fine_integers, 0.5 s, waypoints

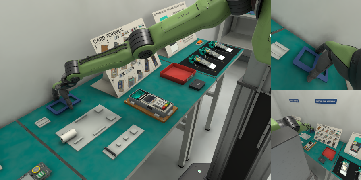R 469 -684 837, 1 0 -100, 11 -99 0, 96, tips 15 -10 124, 24 103 125, 7 103 125, -10 40 66. Base. Camera 791 93 1443, -59 -57 -57, -70 71 0
46866,-68445,83675,31369,1661,151,9600,1525,-976,12377,2392,10300,12526,669,10331,12534,-1012,4014,6576,0,0,0

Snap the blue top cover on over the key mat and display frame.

46862,-68452,83334,31361,1632,116,9545,1546,-948,12436,2383,10239,12537,570,10352,12520,-1011,4014,6578,0,0,0
